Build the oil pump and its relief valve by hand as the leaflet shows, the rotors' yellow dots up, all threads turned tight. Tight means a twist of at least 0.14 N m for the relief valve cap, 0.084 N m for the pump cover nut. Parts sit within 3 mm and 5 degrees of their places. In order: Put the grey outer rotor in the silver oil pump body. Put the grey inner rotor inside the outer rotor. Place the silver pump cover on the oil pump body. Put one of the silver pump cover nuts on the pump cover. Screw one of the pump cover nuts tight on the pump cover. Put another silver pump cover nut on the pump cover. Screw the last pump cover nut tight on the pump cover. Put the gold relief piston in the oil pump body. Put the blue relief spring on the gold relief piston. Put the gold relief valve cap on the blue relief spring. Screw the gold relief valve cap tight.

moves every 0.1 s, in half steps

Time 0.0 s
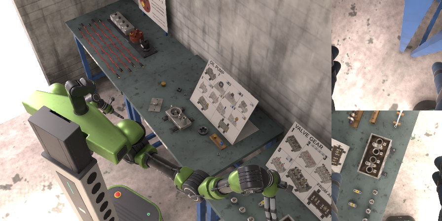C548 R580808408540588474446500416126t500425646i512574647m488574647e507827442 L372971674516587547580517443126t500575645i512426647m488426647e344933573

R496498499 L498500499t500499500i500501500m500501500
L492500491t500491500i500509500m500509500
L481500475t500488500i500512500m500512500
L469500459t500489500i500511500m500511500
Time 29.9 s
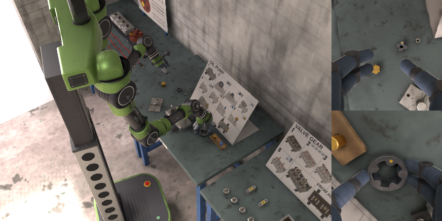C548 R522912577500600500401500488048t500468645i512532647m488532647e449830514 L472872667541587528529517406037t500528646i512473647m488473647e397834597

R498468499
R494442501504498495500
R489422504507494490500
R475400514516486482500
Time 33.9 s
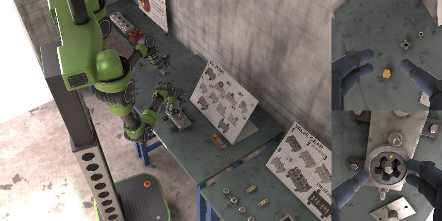C548 R482898610500600500435500424053t500465645i512535647m488535647e441831517 L473871667545583532499536407037t500528646i512473647m488473647e397834597

R512432467504516495500t500496500 L503498492541562519500
R526418442506528492500 L503498492541562519500
R546420409511544486500 L503498492540562520500
R558428383514556481500 L504500491539560522500
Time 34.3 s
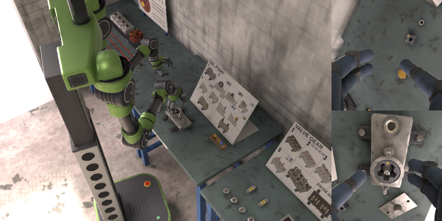C548 R487887602505600504424506435059t500462645i512538647m488538647e439832510 L474871666548580534466554423037t500528646i512473647m488473647e396833597

R568446363518564479500 L504500491539560525500
R574460353521570478500 L504500491538560526500
R577472348526572479500 L504502491537562528500
R577480348527572480500 L503502492536562529500
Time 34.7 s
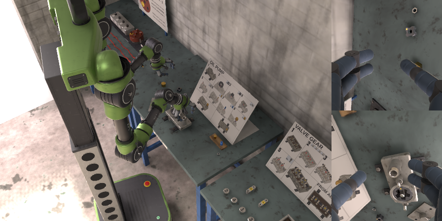C548 R499880580519598511408521468059t500462645i512538647m488538647e432834494 L475872665549580535436560451037t500528646i512473647m488473647e396833597

R576490349532572481500 L505502494536562529500
R574496353533572482500 L505502494536562529500
R571504356534572485500 L505504494533562530500
R567512365534570488500 L506504492533562530500
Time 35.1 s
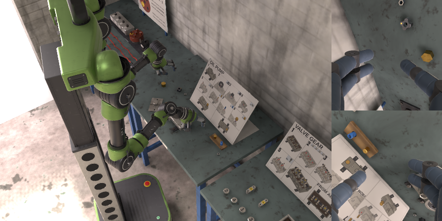C548 R511880557532593519405531509059t500462645i512538647m488538647e423832482 L476873664547581533417554487037t500528646i512473647m488473647e395833598

R559518382533562490500 L505506494533562530500
R547524405529554492500 L505506494534562528500
R530520437519536494500 L505506494534562528500
L503508492534562528500
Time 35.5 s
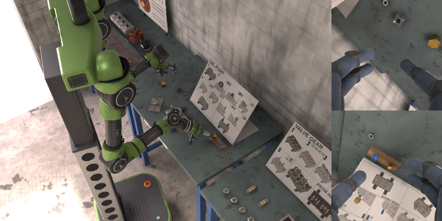C548 R519883543541589522413530539059t500462645i512538647m488538647e417831480 L477874663546583532411539525037t500528646i512473647m488473647e394833597

R505504486 L505508494532562527500
L505510494532562527500
L505510494532564527500
L503510492532564527500
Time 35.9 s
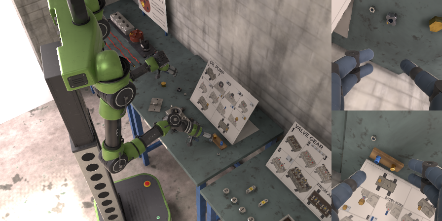C548 R519883542542588522414530541059t500462645i512538647m488538647e416831481 L478875662544584531422519559037t500528646i512473647m488473647e390833596

L505510494532564527500
L503512492530564527500
L505514494530564527500
L505516494531566526500
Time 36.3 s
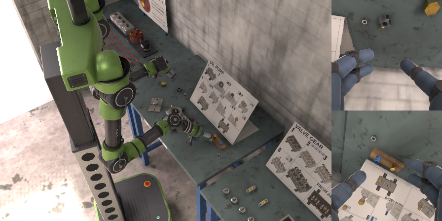C548 R519883542542588522414531541059t500462645i512538647m488538647e416831481 L479877661542586530446497584037t500528646i512473647m488473647e386833595

L505518494531566526500
L505520494531566526500
L502522494529566524500
L502526494529566524500
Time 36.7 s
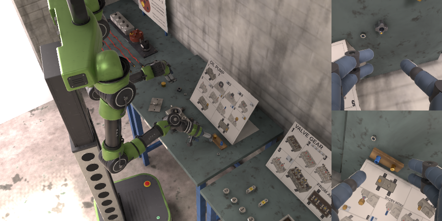C548 R519883542542588522414531541059t500462645i512538647m488538647e416831481 L480881661540587529481477595037t500528646i512473647m488473647e382832593

L504528495529566524500
L504532495528566523500
L504538495526566525500
L502542497525564524500
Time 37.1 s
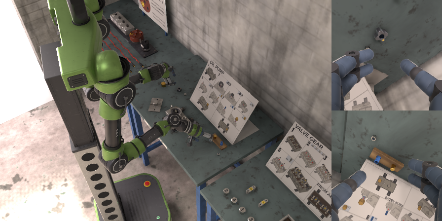C548 R519883542542588522414531541059t500462645i512538647m488538647e416831481 L480886660538588527519463591037t500528646i512473647m488473647e379831591

L501542496524558521500
L500540497520550517500
L500528497514534511500
hold
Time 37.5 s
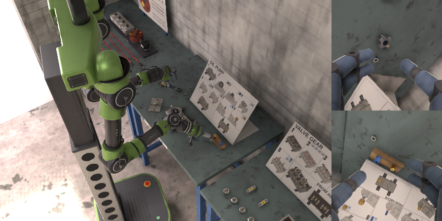C548 R519883542542588522414531541059t500462645i512538647m488538647e416831481 L481892660537589527545458579037t500528646i512473647m488473647e379831589

hold
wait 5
L498500499
L497500498499500502500
hold
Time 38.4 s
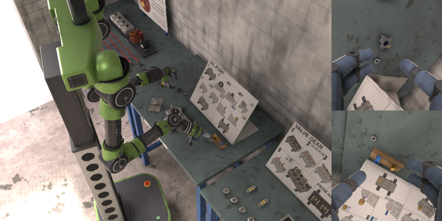C548 R519883542542588522414531541059t500462645i512538647m488538647e416831481 L481893659537589527546457578037t500528646i512473647m488473647e379831589

L498498499
hold
hold
hold
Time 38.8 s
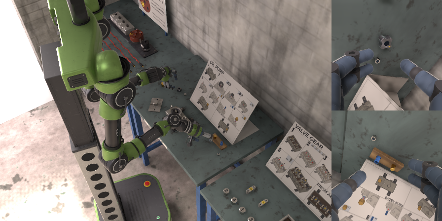C548 R519883542542588522414531541059t500462645i512538647m488538647e416831481 L481893659537589526547458578037t500528646i512473647m488473647e379831589

L506510505493500510500
L515520514484498521500
L528532523473498535500
L536540529465498546500
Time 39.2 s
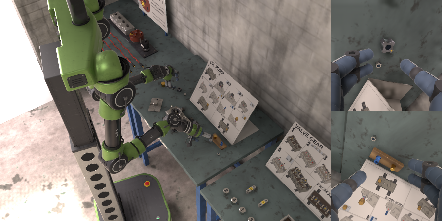C548 R519883542542588522414531541059t500462645i512538647m488538647e416831481 L483896662526595519550470582037t500528646i512473647m488473647e385832592

L538548529464500548500
L534554525466500545500
L522556517475500534500
L512554511484500521500
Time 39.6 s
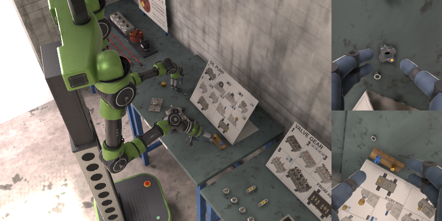C548 R519883543542588522414530541059t500462645i512538647m488538647e416831481 L488905665503600502553496585037t500528646i512473647m488473647e403834603

L504548505492500511500
L500538500
L500524500
hold
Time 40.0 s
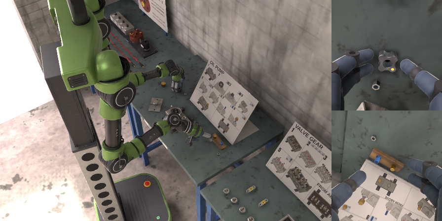C548 R519883542542588522414531541059t500462645i512538647m488538647e416831480 L488911666500600500553500585037t500528646i512473647m488473647e408833606

hold
hold
L498500499
hold
Lt500495500i500505500m500505500
